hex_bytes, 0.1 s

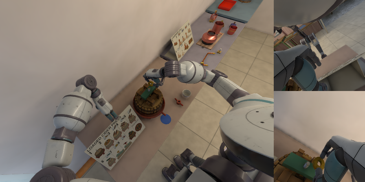R 58 763 542, -2 100 1, -75 -2 66, 20, tips 24 30 134, 25 85 136, 9 56 79. L -232 752 298, 0 100 -1, -76 1 64, 61, tips 22 -17 153, 30 -99 155, 6 -99 155. Base. Camera 1104, -5 85 53, 100 6 0

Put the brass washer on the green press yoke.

86E7E281D8087FD7F9F428008008008008008008008008008008008008008008007B9800800800800800800800800800800800800
